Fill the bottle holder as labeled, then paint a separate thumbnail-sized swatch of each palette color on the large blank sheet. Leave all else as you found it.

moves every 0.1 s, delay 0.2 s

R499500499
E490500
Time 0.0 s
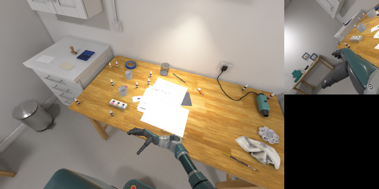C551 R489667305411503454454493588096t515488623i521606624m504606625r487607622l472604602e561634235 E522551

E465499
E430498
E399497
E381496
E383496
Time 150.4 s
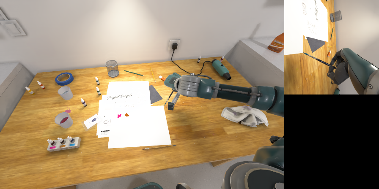C550 R537622363541582541428501570000t518536607i519553608m506544567r490542560l479540554e607566294 E483550

R449509495498494503500e472514527
R456509495499495502500
R465508496499496502500
R473508496499497501500
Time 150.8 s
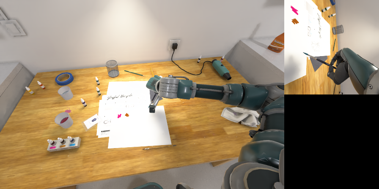C550 R513626361534584542423500563000t518536607i519553608m506544567r490542560l479540554e596572305 E483550

R481506497499498501500
R485504497
R491502498
R496500499
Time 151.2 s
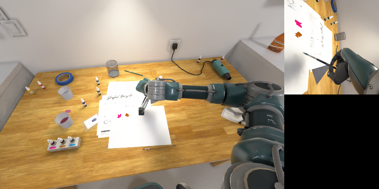C550 R505628360532585541421500561000t518536607i519553608m506544567r490542560l479540554e589576310 E483550

hold
hold
hold
hold
R500499500
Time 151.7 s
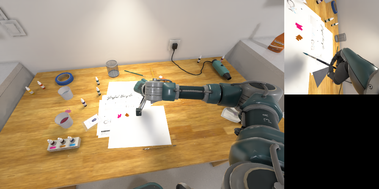C550 R504629360532585541421500561000t518536607i519553608m506544567r490542560l479540554e589576310 E483550

hold
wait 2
R494505487
R490510478
R492513482
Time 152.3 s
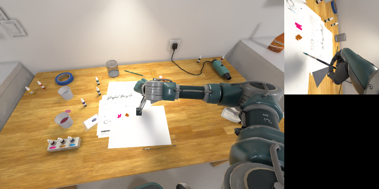C550 R503629359531585541421500561000t518536607i519553608m506544567r490542560l479540554e588577310 E483550

R500512497
R506509508
R509503511
R507494508
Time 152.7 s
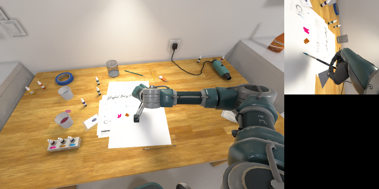C550 R502634356532585541421500561000t518536607i519553608m506544567r490542560l479540554e588579310 E483550

R503488504
R493490493e498496503
R486496485e492500506
R489505488
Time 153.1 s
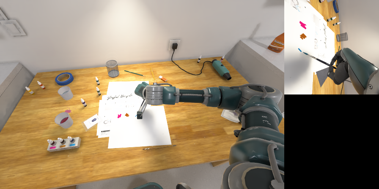C550 R504632359531585541421500561000t518536607i519553608m506544567r490542560l479540554e589577309 E483550

R498510498
R506509507
R508502510
R507494509
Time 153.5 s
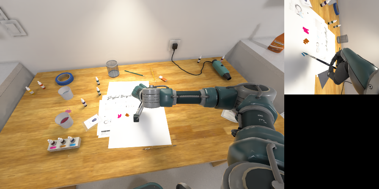C550 R502634357532585541421500561000t518536607i519553608m506544567r490542560l479540554e588579310 E483550

R503489504
R493490493
R486496484
R489505488
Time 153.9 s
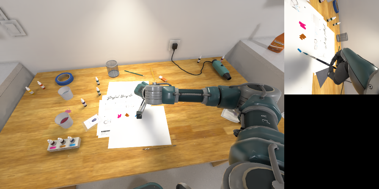C550 R503631359531585541421500561000t518536607i519553608m506544567r490542560l479540554e588577310 E483550

R498510499
R506508508
R509502510
R507494508
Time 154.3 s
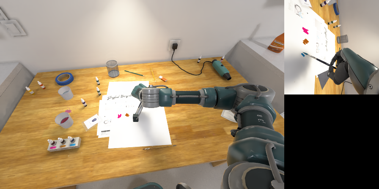C550 R501634357532585541421500561000t518536607i519553608m506544567r490542560l479540554e587579310 E483550

R502489504
R493491493
R486496485
R489505488e494503504
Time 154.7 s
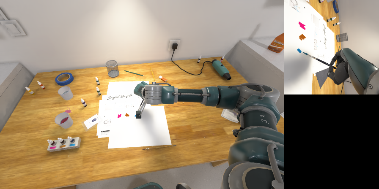C550 R503631359531585541421500561000t518536607i519553608m506544567r490542560l479540554e588578310 E483550

R498510498
R506508507
R509502510
R507494509
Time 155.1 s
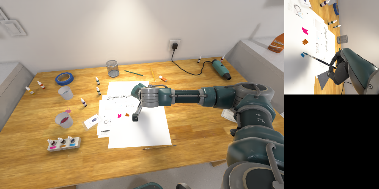C550 R501634357532585541421500561000t518536607i519553608m506544567r490542560l479540554e587579311 E483550

R503489504
R493491493
R486496485
R488505488
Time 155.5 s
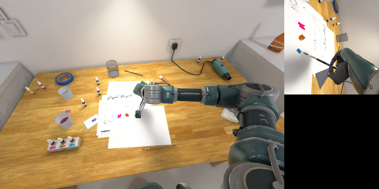C550 R503631360532585541421500561000t518536607i519553608m506544567r490542560l479540554e588577310 E483550

R498510498
R507509507
R509502511
R507494509
